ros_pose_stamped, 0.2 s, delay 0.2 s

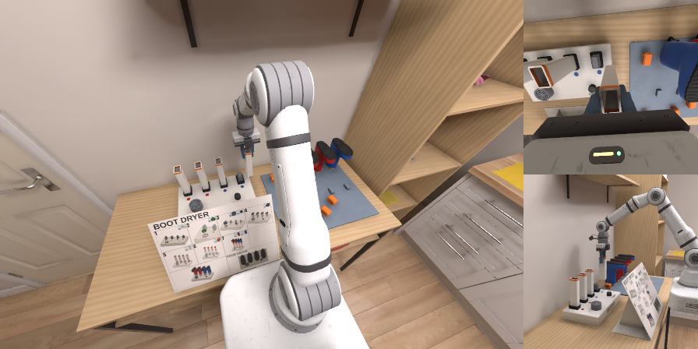R 619 6 253, 0 0 -100, 0 -100 0, 30. Base. Head -17 47. Camera 0 127 792, 65 -20 -73, -29 -96 0
pose: {position: {x: 0.6187, y: 0.0059, z: 0.2531}, orientation: {x: 1.000, y: -0.002, z: -0.001, w: 0.001}}
gripper: {position: 0.0295}
base: {forward: 0.0000, left: 0.0000, turn_left: 0.000}
head: {pan: -0.297, tilt: 0.821}

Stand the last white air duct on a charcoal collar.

pose: {position: {x: 0.6492, y: 0.0505, z: 0.2483}, orientation: {x: 1.000, y: -0.001, z: 0.001, w: -0.001}}
gripper: {position: 0.0245}
base: {forward: 0.0002, left: 0.0000, turn_left: 0.000}
